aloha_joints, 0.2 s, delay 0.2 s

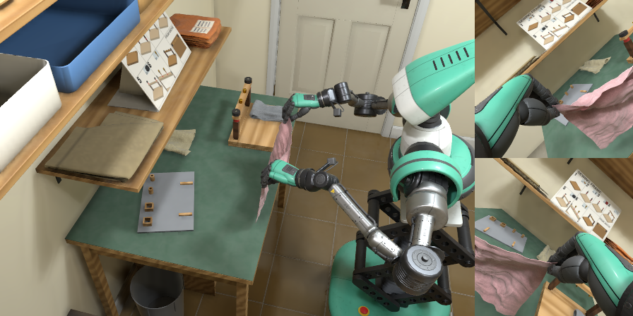R joints 49 39 -32 137 21 -83 43, 516 -99 265, 49 12 -86, 84 19 51, 0, tips 13 44 124, 21 52 126, 4 48 126, -13 47 121, -28 49 110. L joints 27 89 -11 136 52 -38 45, 514 221 262, 48 -16 -86, -81 31 -50, 0, tips 12 -44 124, 20 -51 126, 3 -49 125, -12 -47 122, -27 -49 109. Torso joints 197. Base. Camera 360 1230 1286, 19 -71 -67, -97 -26 0
[0.479, 1.551, -0.190, 2.365, 0.907, -0.660, 0.783, 0.00, 0.012, -0.044, 0.124, 0.020, -0.051, 0.126, 0.003, -0.049, 0.125, -0.012, -0.047, 0.122, -0.027, -0.049, 0.109, 0.850, 0.686, -0.551, 2.399, 0.362, -1.442, 0.747, 0.00, 0.013, 0.044, 0.124, 0.021, 0.052, 0.126, 0.004, 0.048, 0.126, -0.013, 0.047, 0.121, -0.028, 0.049, 0.110, 0.197, 0.000, 0.000, 0.000]

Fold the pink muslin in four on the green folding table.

[0.480, 1.549, -0.190, 2.365, 0.908, -0.661, 0.780, 0.00, 0.017, -0.063, 0.116, 0.020, -0.037, 0.120, 0.004, -0.045, 0.123, -0.012, -0.047, 0.122, -0.027, -0.049, 0.109, 0.850, 0.687, -0.551, 2.399, 0.361, -1.441, 0.747, 0.00, 0.017, 0.063, 0.116, 0.020, 0.039, 0.121, 0.004, 0.042, 0.123, -0.013, 0.047, 0.121, -0.028, 0.050, 0.110, 0.197, -0.014, 0.090, -0.002]
